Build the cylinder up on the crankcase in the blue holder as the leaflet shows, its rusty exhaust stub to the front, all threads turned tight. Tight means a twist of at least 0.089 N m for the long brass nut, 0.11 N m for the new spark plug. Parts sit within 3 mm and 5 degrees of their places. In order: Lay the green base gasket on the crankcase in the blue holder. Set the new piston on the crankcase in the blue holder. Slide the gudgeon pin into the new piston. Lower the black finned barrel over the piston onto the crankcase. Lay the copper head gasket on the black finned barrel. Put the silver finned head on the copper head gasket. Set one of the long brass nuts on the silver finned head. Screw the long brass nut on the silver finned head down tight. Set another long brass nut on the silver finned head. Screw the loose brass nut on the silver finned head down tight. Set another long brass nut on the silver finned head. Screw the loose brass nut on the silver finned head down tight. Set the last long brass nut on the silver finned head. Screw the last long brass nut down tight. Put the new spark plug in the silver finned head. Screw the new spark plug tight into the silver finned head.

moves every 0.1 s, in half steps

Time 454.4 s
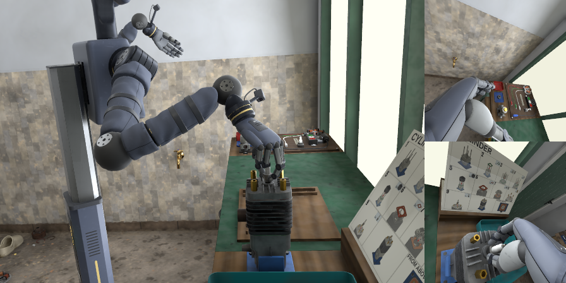C515 R527582464500600501564500423014t514531624i524560625m506561625r490542556l478542551e435564470 L458509719582554483502468405096t515512623i521394624m504394625r487393622l472396602e358527715

R499500497499586502500
R499500497499570502500
R499500497499560502500e553490500
R499500497500552500500e540456481
R499500497500534500500e521446474
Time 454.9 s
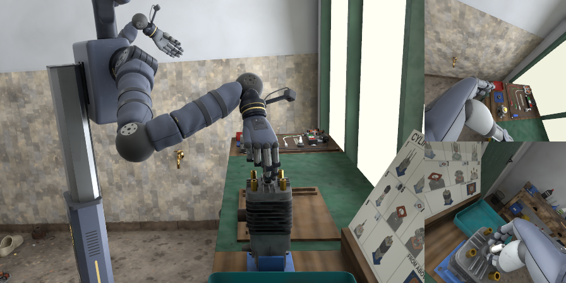C515 R527582464500600500510500400014t514531624i524560625m506561625r490542556l478542551e450559467 L458509719582554483502468405096t515512623i521394624m504394625r487393622l472396602e358527715

hold
hold
hold
Rt502510497i499495498m500496498
R498498499500496500500t500501500i500499500m500499500
R498498499500494500500t500499500i500501500m500501500
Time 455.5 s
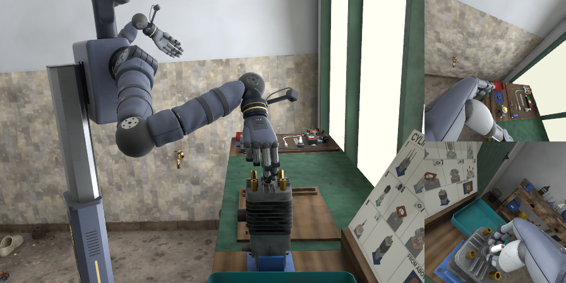C515 R527582464500600500508500400017t515529625i525561626m506561625r490542556l478542551e451555465 L458509719582554483502468405096t515512623i521394624m504394625r487393622l472396602e358527715

R500498500500488500500t500498500i500502500m500503500
R500500500502454501500t500497500i500504500m500504500
R500502500502416501500t500495500i500508500m500506500r500499502l500499501e425504496
R498500499500400500500t500496500r500499504l501498503
R497498501501396498500t500498500i499504500l501498505e415500503
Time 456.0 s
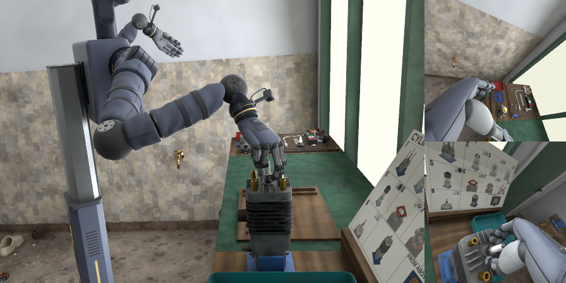C515 R527582464499600500565501424029t515524625i525569626m506568625r490541559l478540553e438556465 L458509719582554483502468405096t515512623i521394624m504394625r487393622l472396602e358527715

R499498502501396498500r500499506l500500504
R502500501501396498500l500500502
R503500499501398498500t500501500r500500504l500500502
R501500498501400498500r500500502
R501500498501402498500r500500502l500500502e516494494
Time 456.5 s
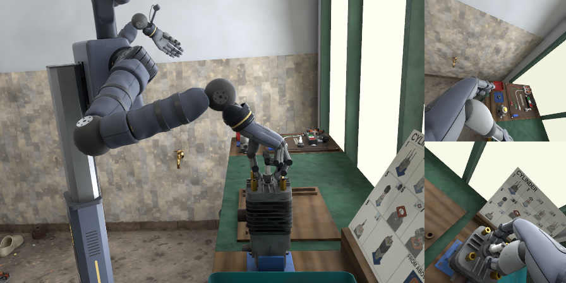C515 R527582464499600500600501509029t515525625i524569626m506568625r490540565l478540557e427553465 L458509719582554483502468405096t515512623i521394624m504394625r487393622l472396602e358527715

R500498500501402498500e548528506
R502498501501398498500e568526505
R502500501501396498500l501500501
R502500501500396500500
R499500502500396500500
